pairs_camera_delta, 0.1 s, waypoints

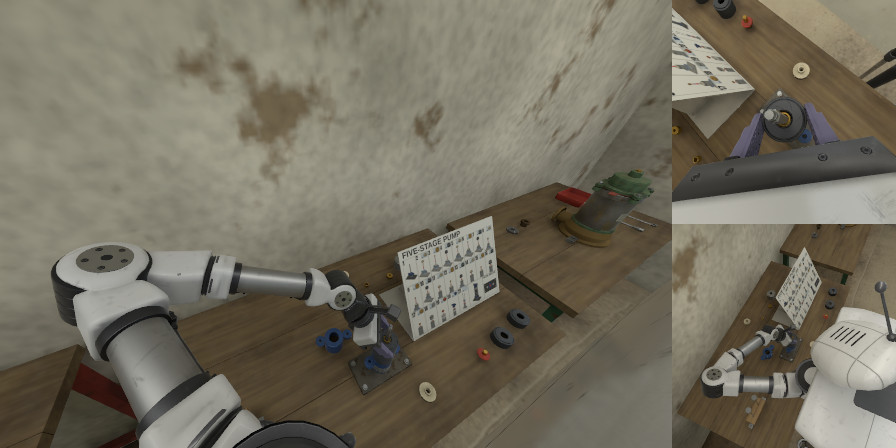R 130 295 570, 56 70 44, -15 60 -78, 56. Base. Camera 735, 0 -79 -61

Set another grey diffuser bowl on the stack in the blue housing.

position x=+0 y=+0 z=+0 rotation rx=-0.1 ry=+0.1 rz=-0.2 grip=+16 | base forward=+0 left=+1 turn_left=+0.0
